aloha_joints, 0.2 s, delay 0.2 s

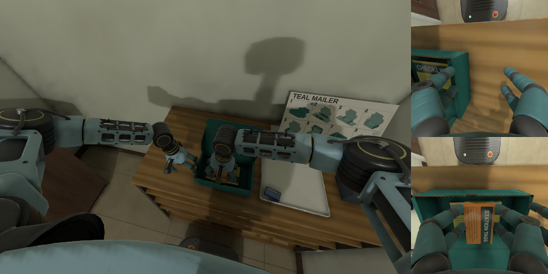R joints 77 12 -104 91 76 -74 -7, 398 21 962, 0 -1 -100, 1 100 -1, 47, tips 19 -31 130, 19 31 131, -19 31 131, -19 -32 131. L joints 74 55 -109 107 82 -49 -39, 406 174 926, 0 -28 -96, 1 96 -28, 80, tips 19 48 131, 19 -48 131, -19 -48 131, -19 48 131. Torso joints 853. Base. Camera 125 19 1546, 59 14 -79, 23 -97 0
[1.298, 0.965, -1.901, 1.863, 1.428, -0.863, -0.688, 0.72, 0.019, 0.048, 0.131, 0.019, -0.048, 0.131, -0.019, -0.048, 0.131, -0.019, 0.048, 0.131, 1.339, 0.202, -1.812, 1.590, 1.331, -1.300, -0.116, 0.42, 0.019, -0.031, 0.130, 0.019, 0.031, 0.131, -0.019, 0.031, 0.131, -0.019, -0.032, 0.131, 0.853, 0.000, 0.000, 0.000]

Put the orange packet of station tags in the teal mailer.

[1.296, 0.952, -1.908, 1.857, 1.409, -0.870, -0.668, 0.59, 0.019, 0.048, 0.131, 0.019, -0.044, 0.132, -0.019, -0.045, 0.132, -0.019, 0.048, 0.131, 1.215, 0.073, -1.850, 1.317, 1.278, -1.204, -0.211, 0.29, 0.019, -0.022, 0.128, 0.019, 0.016, 0.127, -0.019, 0.016, 0.127, -0.019, -0.016, 0.127, 0.853, 0.000, 0.000, 0.000]
